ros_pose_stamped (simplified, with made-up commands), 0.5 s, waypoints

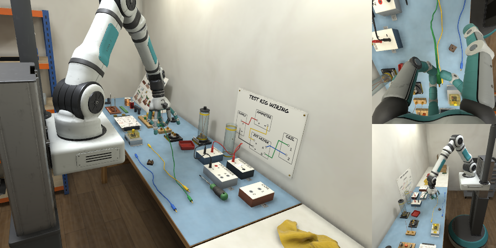R 462 266 184, 9 -21 -97, -45 86 -23, 5, tips 0 -2 132, 89 -29 145, 13 15 131, -7 5 132, -89 -29 145. Base. Camera -39 -802 665, 47 80 -36, 87 -48 7
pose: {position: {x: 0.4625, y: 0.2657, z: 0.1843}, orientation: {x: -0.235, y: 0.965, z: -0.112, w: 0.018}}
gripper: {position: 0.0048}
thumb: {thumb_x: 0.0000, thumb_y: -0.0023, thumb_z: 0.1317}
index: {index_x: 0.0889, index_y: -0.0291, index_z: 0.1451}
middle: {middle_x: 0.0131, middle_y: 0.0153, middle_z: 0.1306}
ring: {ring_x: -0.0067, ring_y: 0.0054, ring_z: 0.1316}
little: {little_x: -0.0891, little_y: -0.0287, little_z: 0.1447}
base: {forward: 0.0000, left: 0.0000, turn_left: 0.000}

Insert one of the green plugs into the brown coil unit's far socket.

pose: {position: {x: 0.4830, y: 0.0956, z: 0.2559}, orientation: {x: -0.245, y: 0.940, z: -0.238, w: 0.026}}
gripper: {position: 0.0000}
thumb: {thumb_x: 0.0000, thumb_y: 0.0092, thumb_z: 0.1198}
index: {index_x: 0.0895, index_y: -0.0289, index_z: 0.1454}
middle: {middle_x: 0.0053, middle_y: 0.0078, middle_z: 0.1238}
ring: {ring_x: 0.0033, ring_y: -0.0043, ring_z: 0.1218}
little: {little_x: -0.0892, little_y: -0.0287, little_z: 0.1446}
